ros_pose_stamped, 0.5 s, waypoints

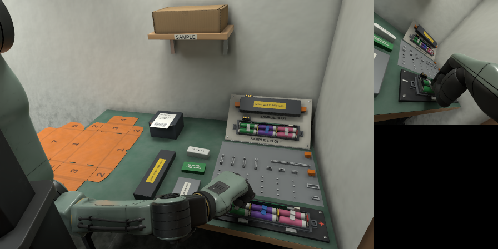R 98 -458 50, 21 -43 -88, 59 -66 47, 0, tips 27 53 97, 23 59 149, 8 53 90, -14 48 80. Base. Camera -344 -315 578, 86 -4 -51, -9 -99 -6
pose: {position: {x: 0.0977, y: -0.4577, z: 0.0498}, orientation: {x: 0.911, y: 0.330, z: 0.028, w: 0.247}}
gripper: {position: 0.0000}
thumb: {thumb_x: 0.0273, thumb_y: 0.0525, thumb_z: 0.0965}
index: {index_x: 0.0228, index_y: 0.0593, index_z: 0.1495}
middle: {middle_x: 0.0077, middle_y: 0.0527, middle_z: 0.0897}
ring: {ring_x: -0.0138, ring_y: 0.0480, ring_z: 0.0801}
base: {forward: 0.0000, left: 0.0000, turn_left: 0.000}

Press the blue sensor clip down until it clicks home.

pose: {position: {x: 0.0776, y: -0.5146, z: 0.0610}, orientation: {x: 0.912, y: 0.330, z: 0.027, w: 0.241}}
thumb: {thumb_x: 0.0273, thumb_y: 0.0528, thumb_z: 0.0970}
index: {index_x: 0.0235, index_y: 0.0574, index_z: 0.1492}
middle: {middle_x: 0.0077, middle_y: 0.0527, middle_z: 0.0896}
ring: {ring_x: -0.0138, ring_y: 0.0480, ring_z: 0.0800}
